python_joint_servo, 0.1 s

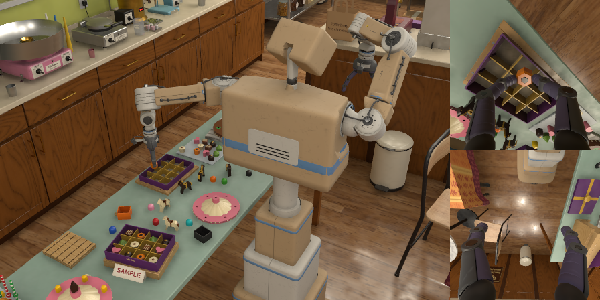R joints 138 7 -113 81 -84 49 67, 385 -139 426, 0 0 -100, 0 100 0, 126, tips 0 -74 146, 0 74 147. L joints 91 131 -120 93 -61 -3 -83, -23 643 71, 0 0 -100, 71 71 0, 24, tips 0 20 146, 0 -21 146. Torso joints 629. Base. Camera -1415 -617 1298, 71 45 -54, 52 -85 -3
right.servo_j([2.405, 0.120, -1.973, 1.417, -1.466, 0.853, 1.170])
right.gripper.move(0.126)
right.move_thumb(0.000, -0.074, 0.146)
right.move_index(0.000, 0.074, 0.147)
left.servo_j([1.595, 2.278, -2.087, 1.631, -1.070, -0.045, -1.442])
left.gripper.move(0.024)
left.move_thumb(0.000, 0.020, 0.146)
left.move_index(0.000, -0.021, 0.146)
torso.move(0.629)
base.move(0.000, 0.000, 0.000)

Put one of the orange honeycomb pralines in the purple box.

right.servo_j([2.405, 0.119, -1.972, 1.417, -1.466, 0.853, 1.170])
left.servo_j([1.615, 2.269, -2.123, 1.609, -1.051, -0.047, -1.444])
left.gripper.move(0.010)
left.move_thumb(0.000, 0.018, 0.145)
left.move_index(0.000, -0.017, 0.145)
